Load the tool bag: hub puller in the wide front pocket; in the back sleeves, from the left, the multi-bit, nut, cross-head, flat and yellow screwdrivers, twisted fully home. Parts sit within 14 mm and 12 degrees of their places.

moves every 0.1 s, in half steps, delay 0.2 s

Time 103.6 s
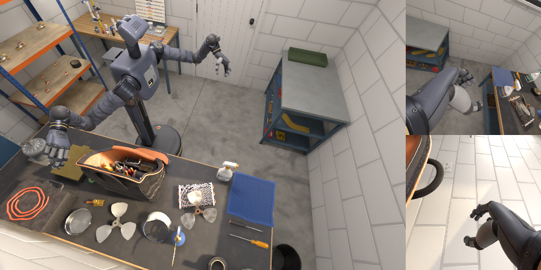C556 R348674329466548419578466447050t515514624i523579626m506579626r490540566l478539559e325723416 L537680497487565425402478498049t515485624i521421625m504421626r488420622l473418609e494706578

B457500500
B462500500
B468500500
B473500500
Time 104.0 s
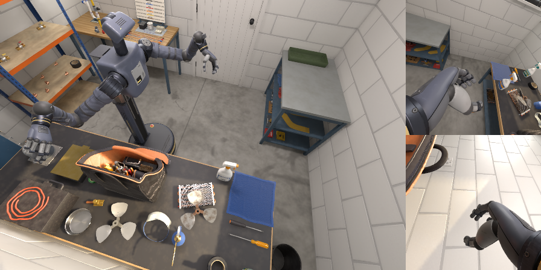C556 R329674334466548419578466447050t515514624i523579626m506579626r490540566l478539559e306723421 L518680502487565425402478498049t515485624i521421625m504421626r488420622l473418609e475706583

B480500500
B486500500
B492500500
hold
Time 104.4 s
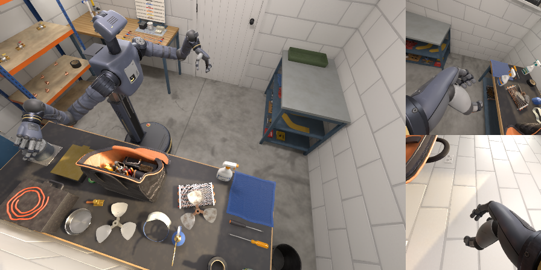C556 R320674337466548419578466447050t515514624i523579626m506579626r490540566l478539559e297723424 L509680504487565425402479498049t515485624i521421625m504421626r488420622l473418609e466706586

hold
hold
hold
hold
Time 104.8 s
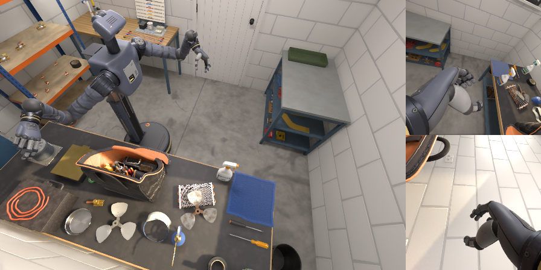C556 R320674337466548419578466447050t515514624i523579626m506579626r490540566l478539559e297723424 L509680504487565425402478498049t515485624i521421625m504421626r488420622l473418609e466706586

R509530493504502498500
R519564486510504495500
R515594487517504493500
R501612492519504492500
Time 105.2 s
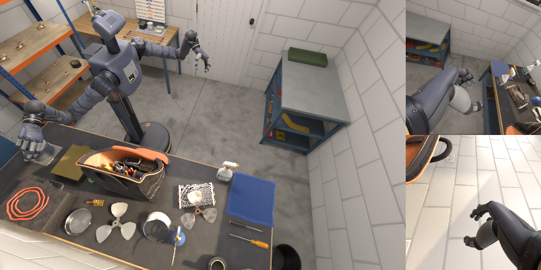C556 R321681335466552422577467445050t515514624i523579626m506579626r490540566l478539559e298726425 L508680504487565425402478498049t515485624i521421625m504421626r488420622l473418609e466706586

R475616506517504489500
R452612518515502489500
R435604528513500491500
R427598534511498491500e517532580
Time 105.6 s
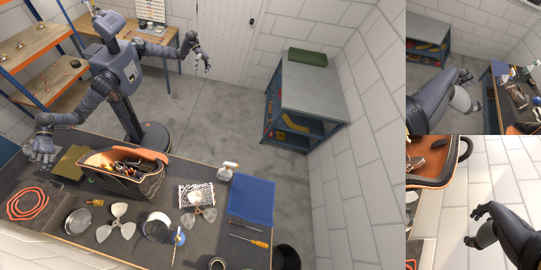C556 R317706336468563430573469439050t515514624i523579626m506579626r490540566l478539559e302736438 L509680504487565425402478498049t515485624i521421625m504421626r488420622l473418609e466706586

R422594537511496493500e518524572
R424594540513494491500e511514563
R426594542517492489500e501504552
R430594546521490490500
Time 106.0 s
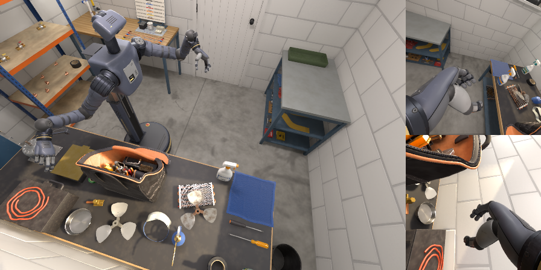C556 R301727345474571435573470438050t515514624i523579626m506579626r490540566l478539559e305742454 L509680504487565425402478498049t515485624i521421625m504421626r488420622l473418609e466706586

R446596547533484489500
R468594545543478486500
R499578536552474484500
R528560525555472487500
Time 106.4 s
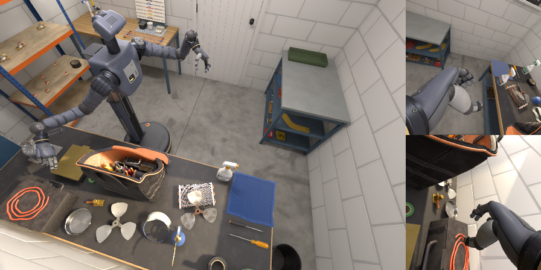C556 R290749355489586451577477441050t515514624i523579626m506579626r490540566l478539559e301738459 L508680504487565425402478498049t515485624i521421625m504421626r488420622l473418609e466706586

R547548516557470487500e477472438
R559544513557470487500e489480425
R569544510557470489500e495482421
R574548508557470489500
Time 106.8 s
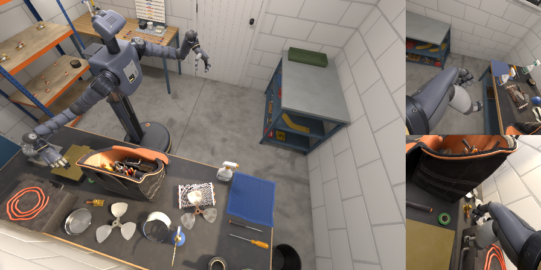C556 R300761361506599490588490453050t515514624i523579626m506579626r490540566l478539559e296732447 L508680504487565425402478498049t515485624i521421625m504421626r488420622l473418609e466706586

R579558511555470489500
R581572513553472491500
R575588517547476492500
R561598519537480493500e541516441
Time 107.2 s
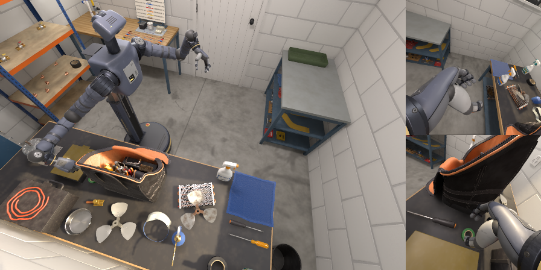C556 R317774366511594534596499472050t515514624i523579626m506579626r490540566l478539559e299730430 L508680504487565425402478498049t515485624i521421625m504421626r488420622l473418609e466706586

R538590519522488496500e533514463
R517570516510494497500
R505538510
R502512504
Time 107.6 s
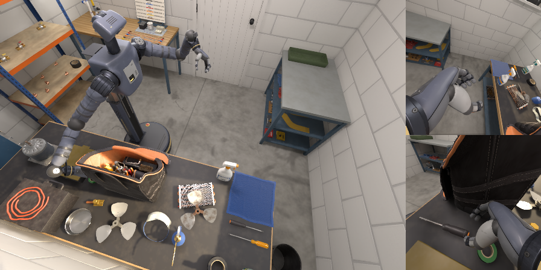C556 R326793370510584553598500482050t515514624i523579626m506579626r490540566l478539559e307733420 L509680504487565425402478498049t515485624i521421625m504421626r488420622l473418609e466706586

hold
hold
hold
hold
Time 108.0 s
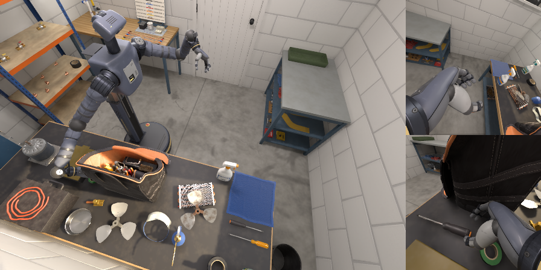C556 R326795371510585552598500483050t515514624i523579626m506579626r490540566l478539559e308734420 L509680504487565425402478498049t515485624i521421625m504421626r488420622l473418609e466706586

R498498500
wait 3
R501524510
R500548520500502500500t500502500i500499500m500499500
R500556524t500506500i500497500m500497499r500500499
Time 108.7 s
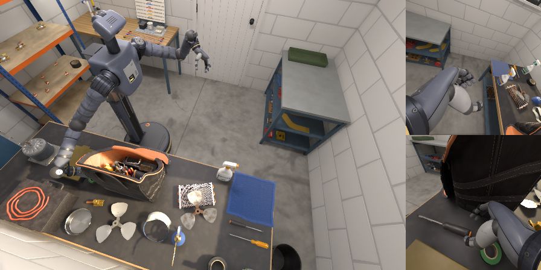C556 R326795371510585552598500483050t515514624i523579626m506579626r490540566l478539559e308735420 L509680504487565425402478498049t515485624i521421625m504421626r488420622l473418609e466706586

R502550520500502500500t500501500i500499500m500499500r501500500
R503542514t500500501m500499500r500500501
R501534508t500499500r500500501
R502518504
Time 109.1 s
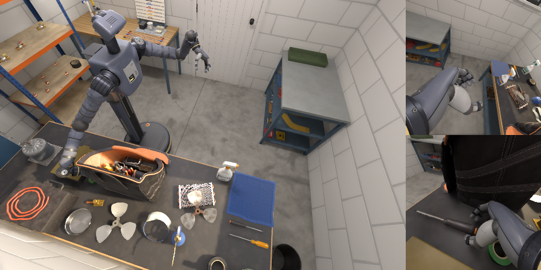C556 R326806375510584553598500481045t515517624i523577626m506577625r490540566l478539559e311738422 L508680504487565425402478498049t515485624i521421625m504421626r488420622l473418609e466706586

Rr500500499
R500500500
Rt500504500i500496500m500496500
Rt500505500i500495500m500495500
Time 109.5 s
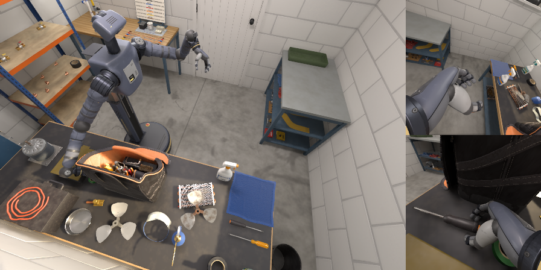C556 R327810376510585552598500481046t515517624i523578626m506577625r490540566l478539559e312738421 L508680504487565425402478498049t515485624i521421625m504421626r488420622l473418609e466706586

Ri500495500m500495500
Rt500504500i500494500m500495500
Rt500504500i500495500m500495500
Rt500504500i500494500m500495500
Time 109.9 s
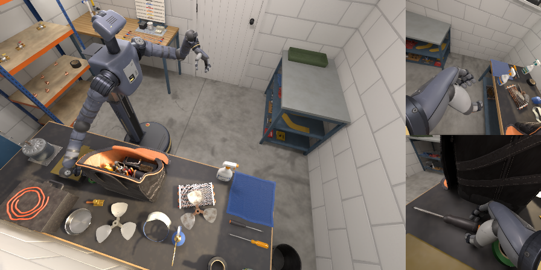C556 R327810376510585552598500481035t515522624i523571626m506571625r490540566l478539559e312738421 L509680504487565425402478498049t515485624i521421625m504421626r488420622l473418609e466706586

Rt500504500i500494500m500495500
Rt500504500i500494500m500495500
Rt500499500i500499500m500495500
Rt500506499i500496499m500497499
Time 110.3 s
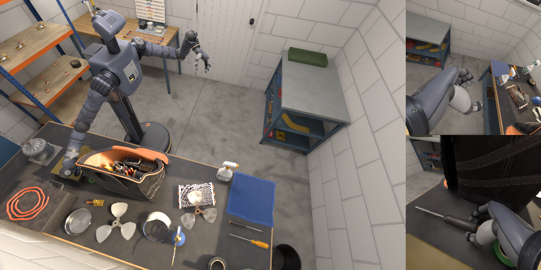C556 R327810376510585552598500481026t515525625i524566626m506566626r490540566l478539559e312738421 L509680504487565425402478498049t515485624i521421625m504421626r488420622l473418609e466706586

Rt501519495i499491497m500493497r500500498l501500498
Rt503530490i498486495m500489494r500500497
Rt503531489i498485495m500487494r500500497l501501497
Ri498484495m499486494r500500497
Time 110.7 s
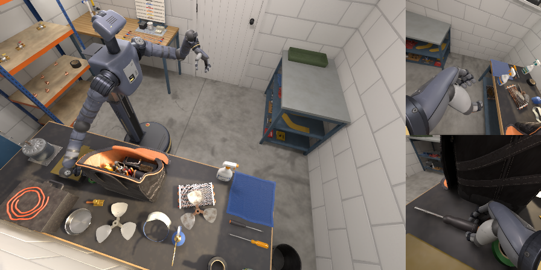C556 R327810376510585552598500481023t515526624i524564625m506564625r490540564l479539558e312738421 L508680504487565425402478498049t515485624i521421625m504421626r488420622l473418609e466706586

Rr500500497l500500498
Rr500500497l500500498
Rt504530489r500500497l500500498
R500494500
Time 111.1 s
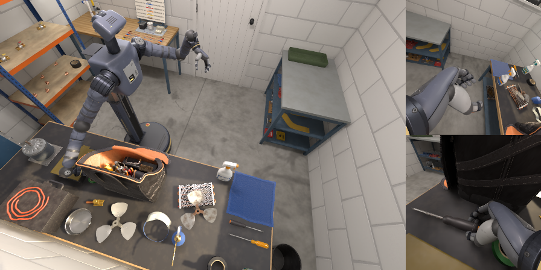C556 R327810376510585552598500481022t515527624i525564626m506564625r490540561l479540555e312738421 L509680504487565425402478498049t515485624i521421625m504421626r488420622l473418609e466706586

R496466502498502500500r500501497l500501498
R492434501494504497500
R484404503489506493500
R476382504483508490500i497484494r499501499l500501499
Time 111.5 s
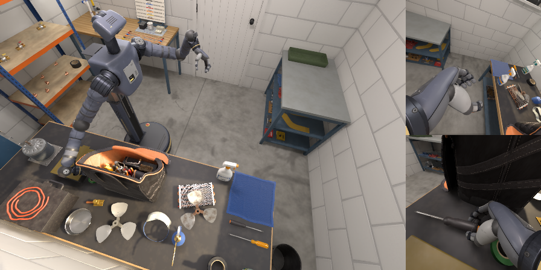C556 R326803376512586550598499480022t515527624i525564626m506564625r490541557l478541552e308737426 L509680504487565425402478498049t515485624i521421625m504421626r488420622l473418609e466706586

R469374505479512488500
R465376507475514486500
R461378507473516484500t505530489r500502499
R459378506472516481500
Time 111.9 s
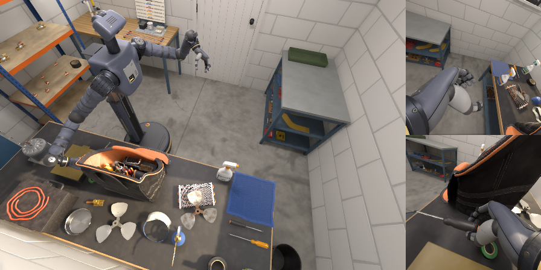C556 R320777376522591534595487473022t515527624i524564626m506564625r490542556l478542551e298733439 L508680504487565425402478498049t515485624i521421625m504421626r488420622l473418609e466706586

R459378506470516481500
R461378509468518481500
R463378509466518479500
R467380509464516477500
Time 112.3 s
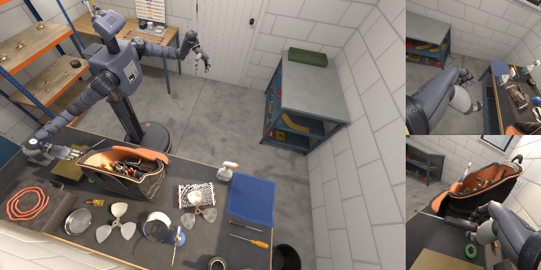C556 R312750377536593509589468467022t515527624i524564626m506564625r490543556l478542551e294729450 L508680504487565425402478498049t515485624i521421625m504421626r488420622l473418609e466706586

R475380510464516477500
R487380513466514475500
R513384515470508475500
R543394518474502476500
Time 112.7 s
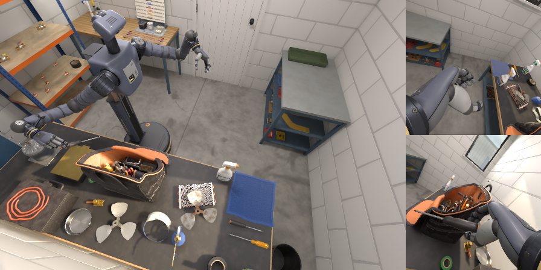C556 R307723379551584479578445469022t515527624i524564626m506564625r490543556l478542551e294729456 L508680504487565425402478498049t515485624i521421625m504421626r488420622l473418609e466706586

R577422519484494479500
R599454519493488483500
R591484514499488486500
R569502510501492488500
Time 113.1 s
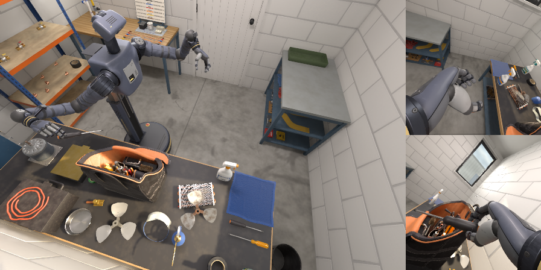C556 R323705382563572471570431479022t515527624i524564625m506564625r490543556l478542551e297733456 L508680504487565425402478498049t515485624i521421625m504421626r488420622l473418609e466706586

R538506505
hold
hold
R498500500500500498500
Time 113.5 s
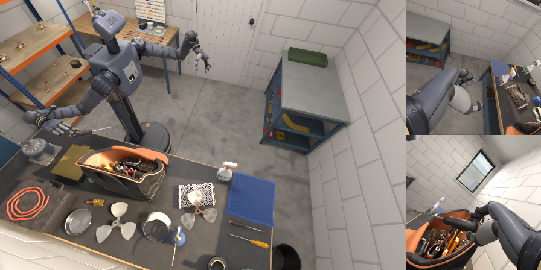C556 R332705384567569473567428481022t515527624i524564625m506564625r490543556l478542551e301737457 L509680504487565425402478498049t515485624i521421625m504421626r488420622l473418609e466706586

hold
B504500500
R500500500t506531488i497484494 B511500500
B518500500
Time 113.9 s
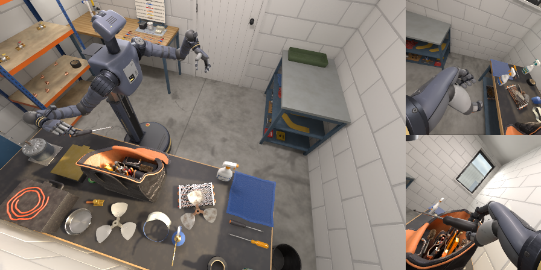C556 R332705384568568473566427481022t515527624i524564625m506564625r490543556l478542551e301737457 L509680504487565425402478498049t515485624i521421625m504421626r488420622l473418609e466706586

B526500500
B533500500
B540500500
B545500500
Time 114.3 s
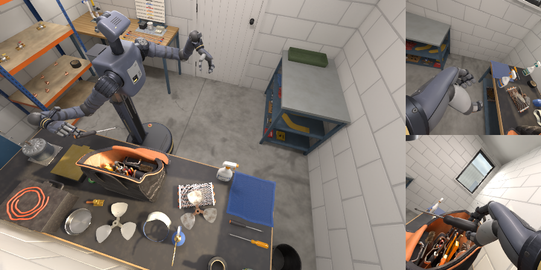C556 R343705381568568473566427481022t516527624i524564626m506564625r490543556l478542551e312738454 L519680501487565425402478498049t515485624i521421625m504421626r488420622l473418609e476706583

B551500499
B556500499
B561500500
B565500500
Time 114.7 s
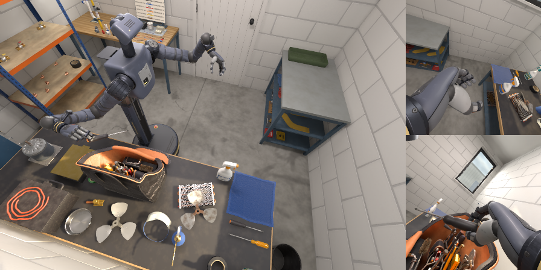C556 R363705375568568473566427481022t516527624i524564626m506564625r490543556l478542551e333738448 L540680495487565425402478498049t515485624i521421625m504421626r488420622l473418609e498706577

B567500500
B569500499
B571500499
Rt504530489i497483494m500487495 B571500499
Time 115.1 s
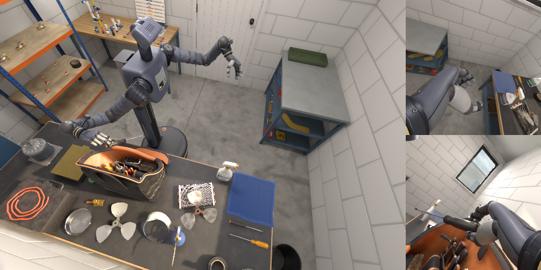C556 R392705367568569473566427481022t516527624i524564626m506564625r490543556l478542551e361738440 L569680487487565425402478498049t515485624i521421625m504421626r488420622l473418609e526706569

B571500500
B570500500
B568500500
B565500500
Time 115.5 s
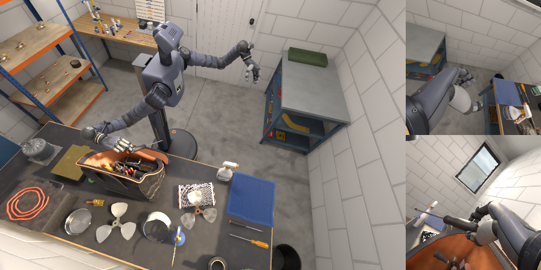C556 R422705358568569473566427481022t516527624i523564626m506564625r490543556l478542551e391738432 L599680478487565425402478498049t515485624i521421625m504421626r488420622l473418609e556706560

B561500500
B557500499
B552500499
B546500500
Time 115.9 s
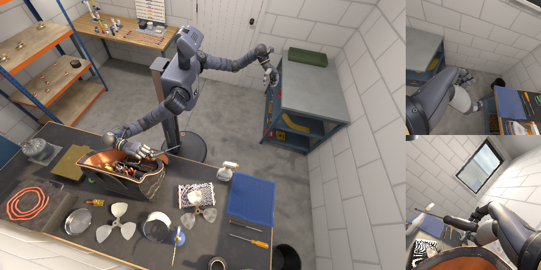C556 R448705351567569473566428481022t516527624i523564626m506564625r490543556l478542551e417738424 L625681471487565425402478498049t515485624i521421625m504421626r488420622l473418609e582706553

B540500500
B534500500
B527500500
B520500500
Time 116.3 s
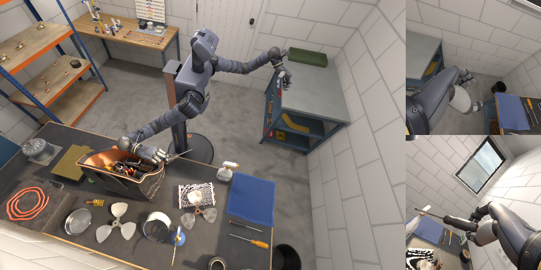C556 R466705346567569473566428481022t516527624i523564626m506564625r490543556l478542551e435738419 L643681466487565425402478499049t515485624i521421625m504421626r488420622l473418609e600706548

B512500500
B505500499
B501500489
B500500473
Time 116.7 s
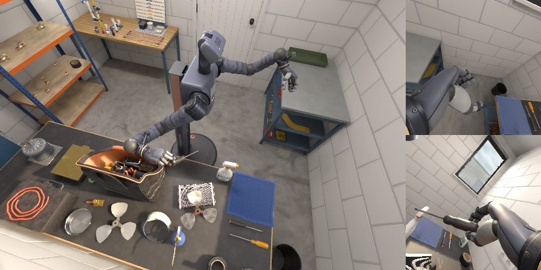C556 R472705344567569473566428481022t516527624i523564626m506564625r490543556l478542551e440738418 L649681464487565425402478499049t515485624i521421625m504421626r488420622l473418609e606706546

L498500498 B499500455
R498500498 B500500444
L501500494 B500500440
B500500445
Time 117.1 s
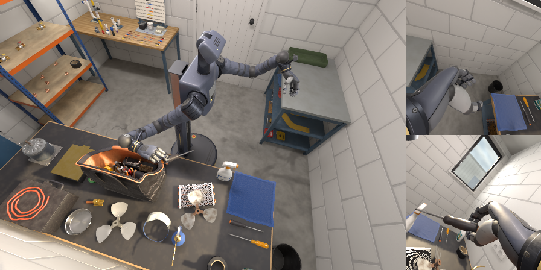C556 R456705349564569465563427473022t516527624i523564626m506564625r490543556l478542551e434737425 L646680446478565427403478510049t515485624i521421625m504421626r488420622l473418609e613706533

B500500457
L500500504 B500500474
R504498502 L502500504
L503500506
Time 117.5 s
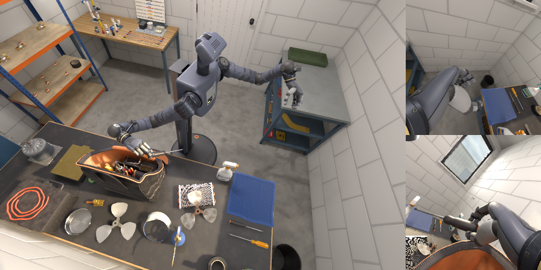C556 R439705356559569457559427465022t516527624i523564626m506564625r490543556l478542551e428737434 L641680426468565431405478523049t515485624i521421625m504421626r488420622l473418609e620706516

R502500500 L502500504
hold
hold
R489514511493504493500
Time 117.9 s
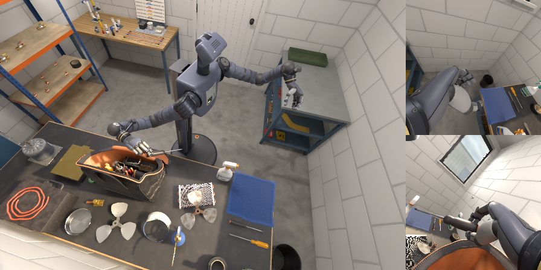C556 R440705356559569457559427465022t516527624i523564626m506564625r490543556l478542551e428738434 L641680427468565431405478523049t515485624i521421625m504421626r488420622l473418609e620706517

R478524520483510488500
R458510520475512492500
R439484513472512504500
R432450500476516526500
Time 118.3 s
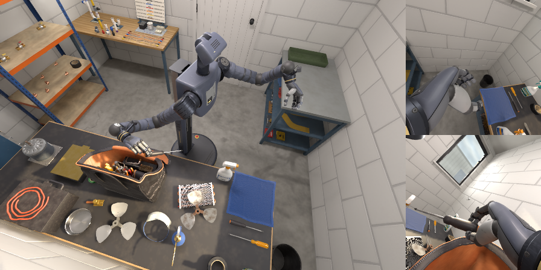C556 R435708358559560446553421471022t516527624i523564626m506564625r490543556l478542551e434742436 L641680427468565431405478523049t515485624i521421625m504421626r488420622l473418609e620706517

R435424490480518544500t503530489m499487494
R441414485483518553500
R445416485483520555500
R449424484483520557500
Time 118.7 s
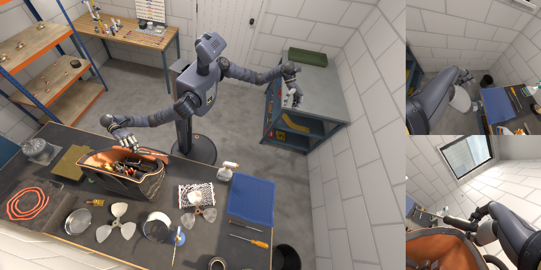C556 R419694356534563430571434475022t515527624i523564626m506564625r490543556l478542551e423732433 L641680427468565431405478523049t515485624i521421625m504421626r488420622l473418609e620706517

R450432480485520557500
R450442478487520555500
R450458476487518555500
R450490472485518555500
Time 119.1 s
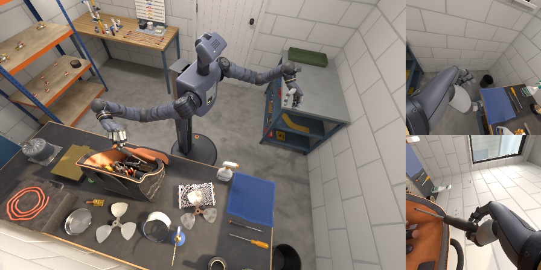C556 R406679352496561421589466469022t515527624i523564626m506564625r490543556l478542551e413718432 L641680427468565430405478523049t515485624i521421625m504421626r488420622l473418609e620706517

R453522468488518549500
R468546473491512533500
R485552483496506518500
R497534492
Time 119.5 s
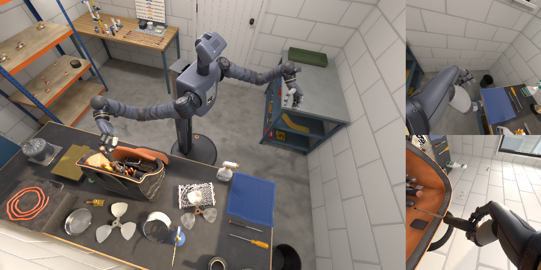C556 R396681345467547418592494460022t515527624i523564626m506564625r490543556l478542551e414719431 L641680427468565431405478523049t515485624i521421625m504421626r488420622l473418609e620706517

R500512498
hold
hold
R504516502496500504500
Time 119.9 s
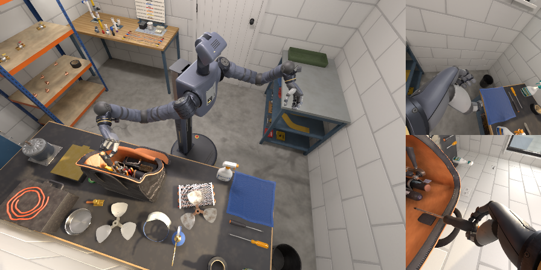C556 R395686344465546418591497459022t515527624i523564626m506564625r490543556l478542551e416722431 L641680427468565431405478523049t515485624i521421625m504421626r488420622l473418609e620706517

R506534503493500509500e529546492
R504544500493500507500e534556479
R502548496e531544485
R500552496e528534496
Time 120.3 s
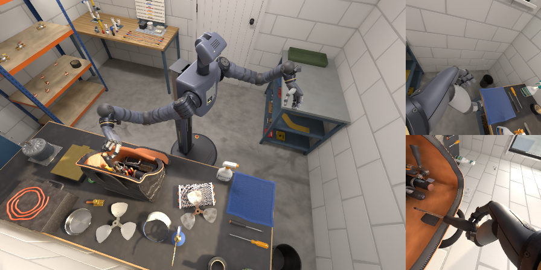C556 R396692344463541417591499459022t515527624i523564626m506564625r490543556l478542551e420730429 L641680427468565430405478523049t515485624i521421625m504421626r488420622l473418609e620706517

R498550498502500500500
R498548498
R500550496
R501550494502500498500
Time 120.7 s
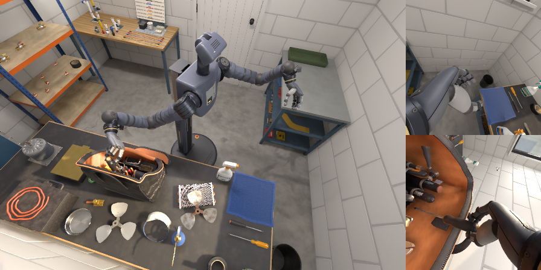C556 R396703343463541417591500459022t515527624i523564626m506564625r490543556l478542551e426737429 L641680427468565431405478523049t515485624i521421625m504421626r488420622l473418609e620706517

R499548490504500498500
R497548490504500498500
R497548490504500498500
R499548488506498499500
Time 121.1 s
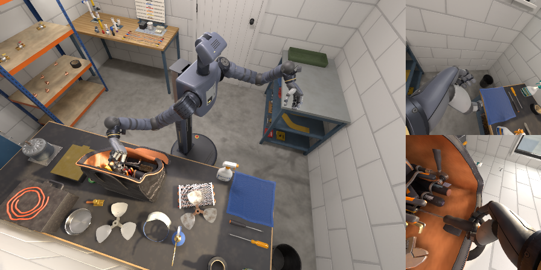C556 R395714341463544418591500459022t515527624i523564626m506564625r490543556l478542551e431741430 L641680427468565431405478523049t515485624i521421625m504421626r488420622l473418609e620706517

R497548488506496499500
R495548488506492499500e507508489
R493546487506490499500
R493542485506486499500
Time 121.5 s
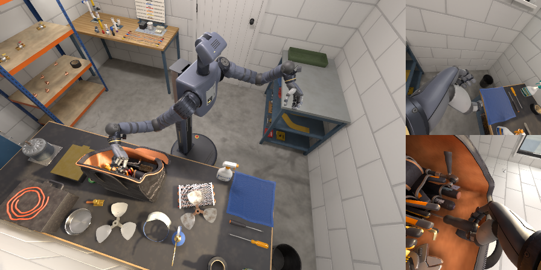C556 R395725339466548419593500462022t515527624i523564626m506564625r490543556l478542551e433743429 L641680427468565431405478523049t515485624i521421625m504421626r488420622l473418609e620706517

R493538489506482499500
R493528493506478499500
R494518495504476500500
R494512495502476502500e473474492
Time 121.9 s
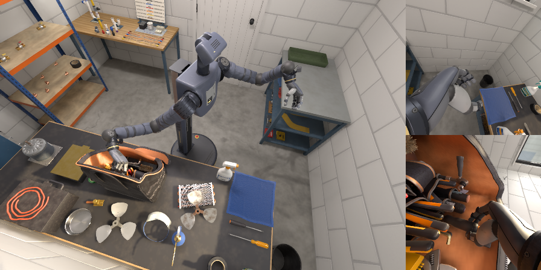C556 R393734336478552417597501475022t515527624i523564626m506564625r490543556l478542551e430742426 L641680427468565431405478523049t515485624i521421625m504421626r488420622l473418609e620706517

R494512497502474502500e471472491
R494512497502474500500
R496514498504476500500
R496516496504476502500
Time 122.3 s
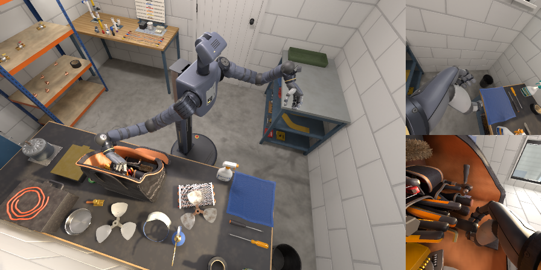C556 R393737335494553415600502494022t515527624i523564626m506564625r490543556l478542551e424736423 L641680427468565431405478523049t515485624i521421625m504421626r488420622l473418609e620706517

R494518495502474502500
R494520495502476500500
R494522495502478500500
R496514498502486500500
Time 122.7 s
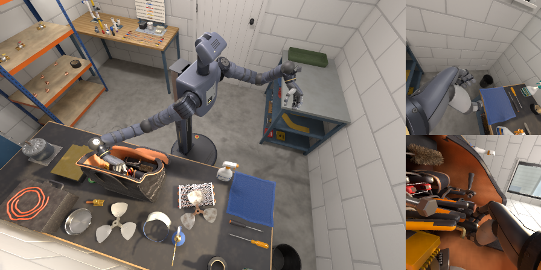C556 R392741334509554416599503513022t515527624i523564626m506564625r490543556l478542551e420731418 L641680427468565431405478523049t515485624i521421625m504421626r488420622l473418609e620706517

Rt502523493i499488496m500490496
Rt500508498i500496499m500497499
Rt500499500i500501500m500501500
R498500500t500498500i499502500m500502500
